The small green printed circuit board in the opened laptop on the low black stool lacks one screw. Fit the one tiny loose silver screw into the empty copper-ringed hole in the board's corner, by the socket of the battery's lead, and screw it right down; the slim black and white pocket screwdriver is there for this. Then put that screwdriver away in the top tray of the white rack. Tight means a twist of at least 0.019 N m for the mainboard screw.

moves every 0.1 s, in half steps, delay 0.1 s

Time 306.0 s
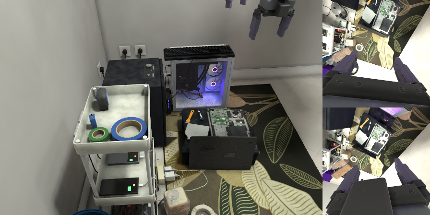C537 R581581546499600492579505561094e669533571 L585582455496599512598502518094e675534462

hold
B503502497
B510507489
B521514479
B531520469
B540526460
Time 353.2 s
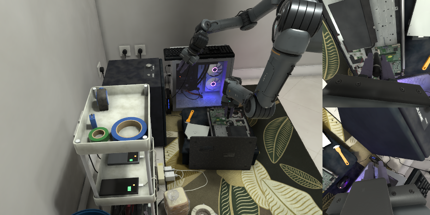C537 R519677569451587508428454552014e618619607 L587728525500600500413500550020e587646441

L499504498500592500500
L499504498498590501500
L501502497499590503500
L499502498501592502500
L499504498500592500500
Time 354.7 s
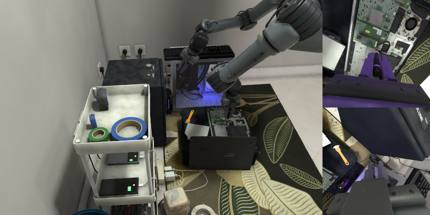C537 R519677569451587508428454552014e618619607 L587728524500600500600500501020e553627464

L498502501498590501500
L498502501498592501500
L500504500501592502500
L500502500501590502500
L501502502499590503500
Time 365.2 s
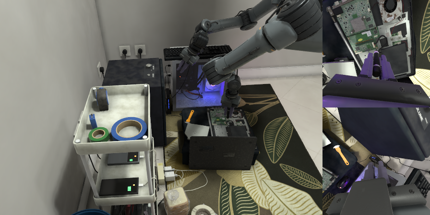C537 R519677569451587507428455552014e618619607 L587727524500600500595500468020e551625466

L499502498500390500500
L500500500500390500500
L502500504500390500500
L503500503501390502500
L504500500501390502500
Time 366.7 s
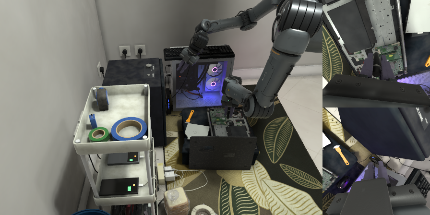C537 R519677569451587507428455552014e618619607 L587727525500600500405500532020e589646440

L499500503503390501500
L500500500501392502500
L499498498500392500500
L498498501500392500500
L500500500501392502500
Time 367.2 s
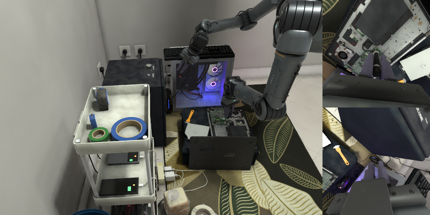C537 R519677569451587507428455552014e618619607 L586727525501600500419501442020e597647438

L500500500501392502500
L500500500500398500500
L500500500500438500500
L499500503498480501500
hold
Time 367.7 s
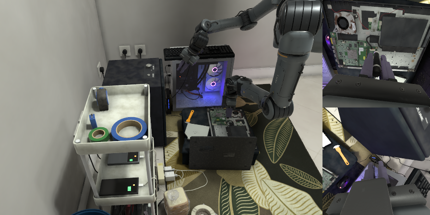C537 R519677569451587507428455552014e618619607 L587727525500600500485500401020e605646440

L497500499500500500500
hold
L502506499
L502510499500502500500
L501510502500504500500
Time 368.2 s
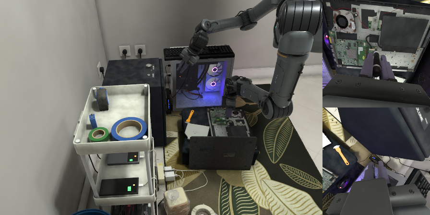C537 R519677569451587507428455552014e618619607 L586728525500600500485500401020e604646441

L501510502500514500500
L500508500502544499500
L500506500502576499500
L503504501501590502500
L503504501501592502500
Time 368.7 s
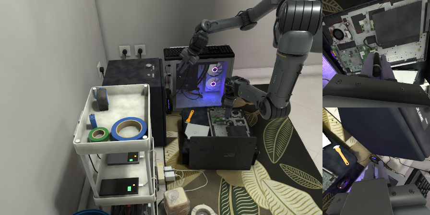C537 R519677569451587507428455552014e618619607 L586728525500600500441500420020e600647439

L502504499500592500500
L502506499500592500500
L501506497500592500500
L501504497500594500500
L502506499498592501500
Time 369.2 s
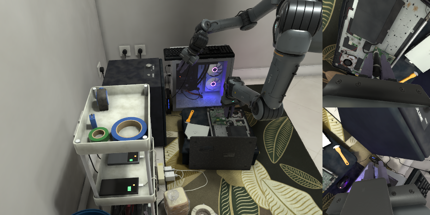C537 R519677569451587508428454552014e618619607 L587728525500600501401500484020e595647439

L501506497498592501500
L500506496500594500500
L498506496500594500500
L501506497499592503500
L501506497499592503500
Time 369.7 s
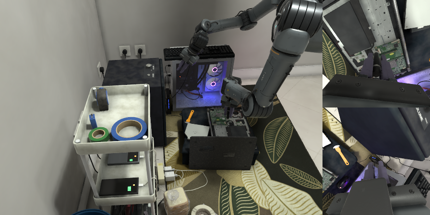C537 R519677569451587508428454552014e618619607 L587728525500600501424500565020e586645442

L498504496500594500500
L498504496500592500500
L498506496499592503500
L497506497498594501500
L497504497498594501500
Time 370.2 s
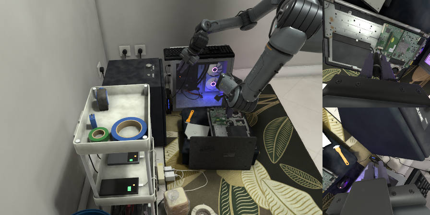C537 R519677569451587508428454552014e618619607 L587728525500600501501499600020e573642448

L497504495501592502500
L498504496501592502500
L497504499500592500500
L497504499498592501500
L499504498499592503500
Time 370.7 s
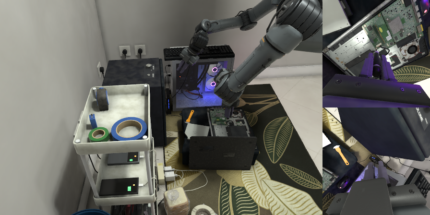C537 R519677569451587508428454552014e618619607 L587728524501600500577499564020e560635456

L497504499501594502500
L497504499500594500500
L497504499500592500500
L497504499501592502500
L497504499501592502500
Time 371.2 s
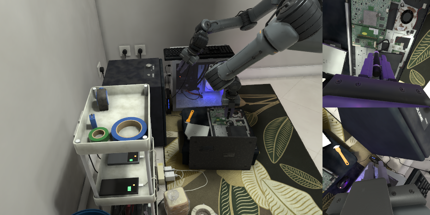C537 R519677569451587508428454552014e618619607 L587728524500600500598500483020e552626465

L498504501499592503500
L496504502498592501500
L496504500500592500500
L498504501501592502500
L498504501501592502500
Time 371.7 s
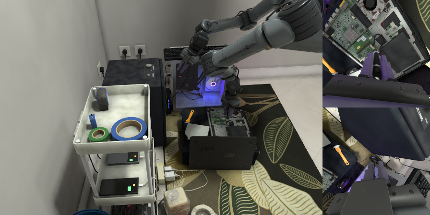C537 R519677569451587508428454552014e618619607 L586728524500600500543500410020e547615477

L498504501501594502500
L500504500501586502500
L500504500499554503500
hold
L497504499500504500500
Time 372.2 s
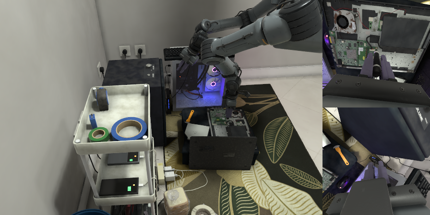C537 R519677569451587508428454552014e618619607 L587728525500600500486500401020e547608485

hold
hold
L500496500
L497492499500492500500e495510485
L498494501500454500500e496532462
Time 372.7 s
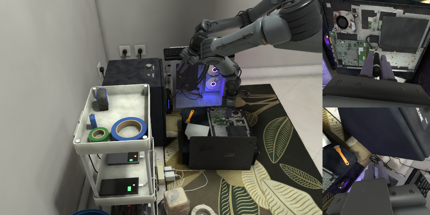C537 R519677569451587507428455552014e618619607 L586727525500600500486500401020e547608485

L498500496500412500500
L500502496500394500500
L501500497500390500500
L500500500500390500500
L503500501501390502500
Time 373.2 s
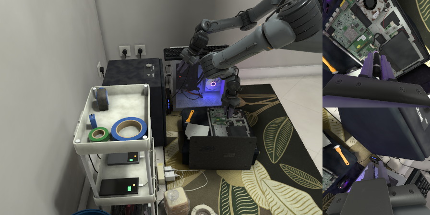C537 R519677569451587507428455552014e618620607 L586727524500600500574500432020e548620471

L500500500500390500500
L502500499500390500500e528542456
L500502500500390500500
L502502499501392502500
L503500501501392502500
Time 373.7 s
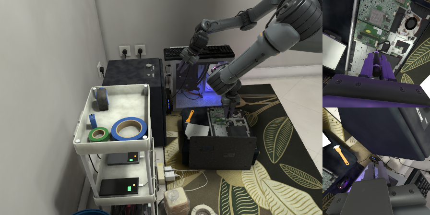C537 R519677569451587507428455552014e618619607 L587727524500600500595500530020e556631460

L501500502500390500500
L500500500502390499500
L500500500500390500500e552534461
L503500501500390500500
L503502501500390500500
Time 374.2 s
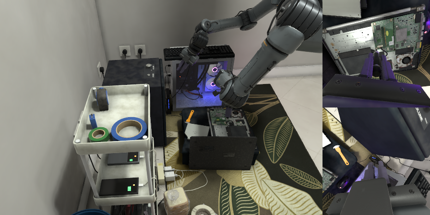C537 R519677569451587507428455552014e618619607 L587727524501600500521500598020e569640450

L501500502501392502500
L501500502501392502500
L501500502501392502500
L498500501500392500500
L499498503500390500500
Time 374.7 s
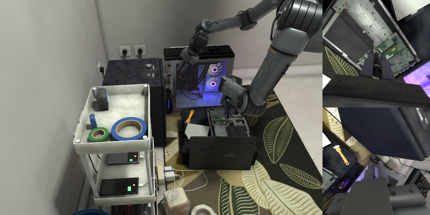C537 R519677569451587507428455552014e618619607 L587727525500600500426500568020e584645442

L501500502501390502500
L499500503501392502500
L498500501501392502500
L500500500503392501500
L500498500503392501500
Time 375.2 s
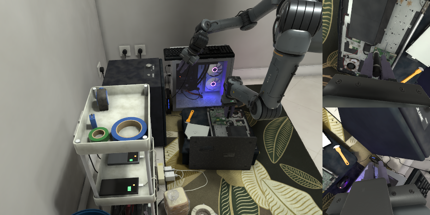C537 R519677569451587507428455552014e618619607 L587727525500600500405500470020e595647438

L498498501500392500500
L498500501500392500500
L498500501500392500500
L498500501500398500500
L499500498500438500500
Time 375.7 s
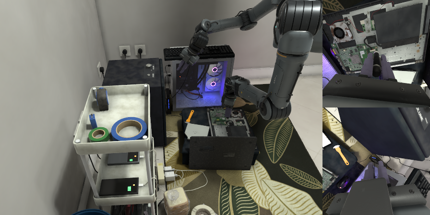C537 R519677569451587507428455552014e618619607 L586727525501600500467500405020e602647439

L502500499499478503500
hold
L497500499500502500500
hold
hold
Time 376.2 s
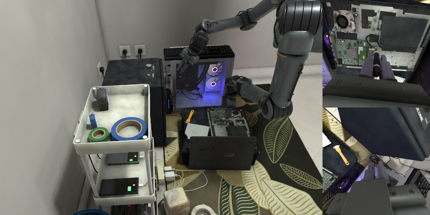C537 R519677569451587507428454552014e618619607 L586727524500600500485500401020e604646440

hold
hold
L501504502
L501510502
L501510502500502500500
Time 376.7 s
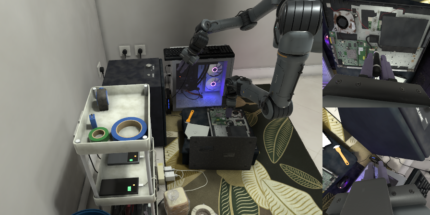C537 R519677569451587507428455552014e618619607 L586728525500600500485500401020e604646440

L500508500500506500500
L501506502500526500500
L503506501501560502500
L500508500503584501500
L500508500502592499500
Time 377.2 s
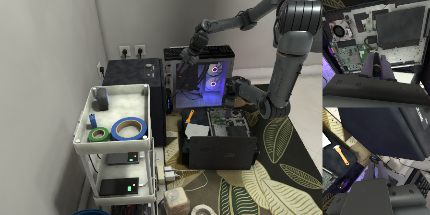C537 R519677569451587507428455552014e618619607 L587728525499600500455500410020e602647440

L501508502500594500500
L502508499501594502500
L500508500500594500500
L500508500500594500500
L502508499501594502500
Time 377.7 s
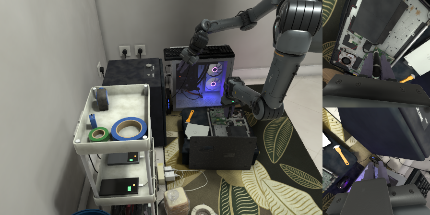C537 R519677569451587507428455552014e618619607 L587728525500600500403500477020e595647439

L502508499501594502500
L499508498500594500500
L499508498500592500500
L499508498500594500500
L501508497501594502500
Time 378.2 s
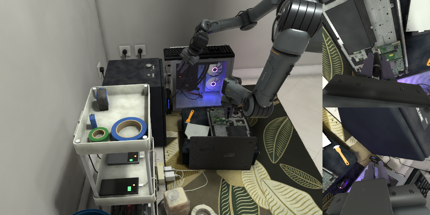C537 R519677569451587508428454552014e618619607 L587728525500600500420500559020e586646442

L501508497501592502500
L499508498500592500500
L499508498500594500500
L499508498501594502500
L499506498501592502500
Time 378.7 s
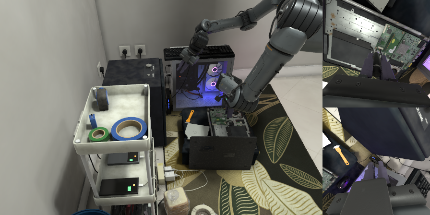C537 R519677569451587508428454552014e618619607 L587728525500600500503500600020e571641449

L497506499500594500500
L497506499500594500500
L497506499501594502500
L497508497503594501500
L498508501500592500500
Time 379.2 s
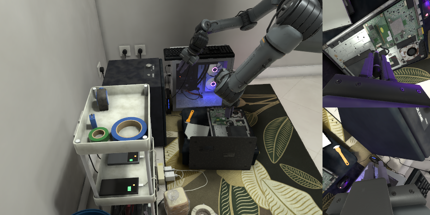C537 R519677569451587508428454552014e618619607 L587728524500600500573500568020e561635456

L496508502500592500500
L498506501500592500500
L500506500501592502500
L500506500501594502500
L497508499502592499500
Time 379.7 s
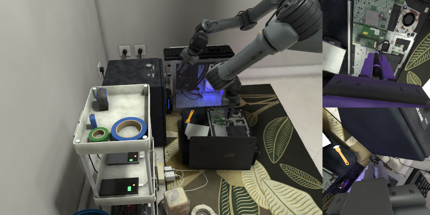C537 R519677569451587508428454552014e618619607 L587728525500600500599500489020e553627466

L497508499500566500500
L499508498501528502500
hold
hold
hold
